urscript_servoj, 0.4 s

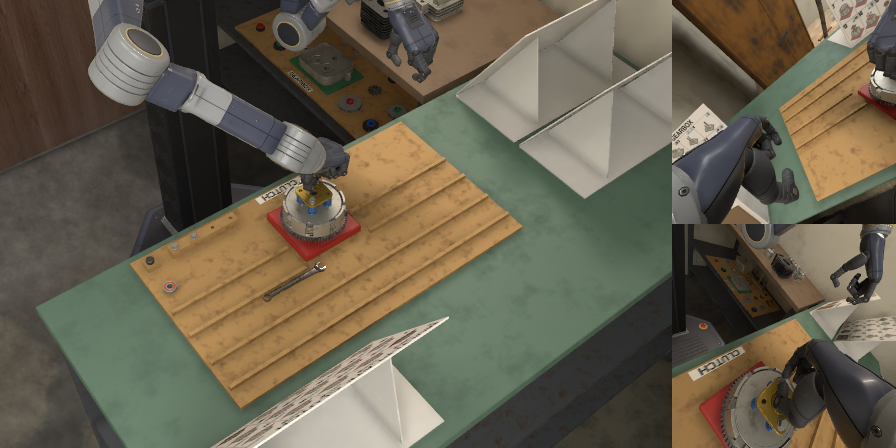R joints 18 92 -129 77 -25 43 85, 426 -10 108, -2 3 -100, -38 92 3, 0, tips 18 35 106, 19 56 108, 7 44 71, -10 40 62, -21 40 56. L joints -5 2 27 136 12 -102 -15, 363 259 202, 0 0 -100, -100 0 0, 24, tips 16 -20 106, 16 -74 108, 6 -44 74, -10 -40 66, -22 -39 59. Torso joints 633. Base. Camera 1306 -699 1303, -49 42 -76, 61 79 3
servoj([0.3108, 1.6069, -2.2536, 1.3358, -0.4371, 0.7579, 1.4819]) # right
rq_move(255) # right
set_thumb([0.018, 0.035, 0.106]) # right
set_index([0.019, 0.056, 0.108]) # right
set_middle([0.007, 0.044, 0.071]) # right
set_ring([-0.010, 0.040, 0.062]) # right
set_little([-0.021, 0.040, 0.056]) # right
servoj([-0.0916, 0.0428, 0.4659, 2.3699, 0.2121, -1.7884, -0.2618]) # left
rq_move(191) # left
set_thumb([0.016, -0.020, 0.106]) # left
set_index([0.016, -0.074, 0.108]) # left
set_middle([0.006, -0.044, 0.074]) # left
set_ring([-0.010, -0.040, 0.066]) # left
set_little([-0.022, -0.039, 0.059]) # left
set_torso([0.633])
set_base([0.000, 0.000, 0.0000])

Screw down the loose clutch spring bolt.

servoj([0.3537, 1.7205, -2.3905, 1.6211, -0.3261, 0.1951, 1.8587]) # right
set_thumb([0.019, 0.043, 0.103]) # right
set_index([0.021, 0.047, 0.103]) # right
set_middle([0.007, 0.044, 0.066]) # right
set_ring([-0.010, 0.040, 0.058]) # right
set_little([-0.021, 0.040, 0.054]) # right
rq_move(190) # left
set_ring([-0.010, -0.041, 0.066]) # left
set_little([-0.021, -0.039, 0.060]) # left
set_base([0.000, 0.000, 0.0001])
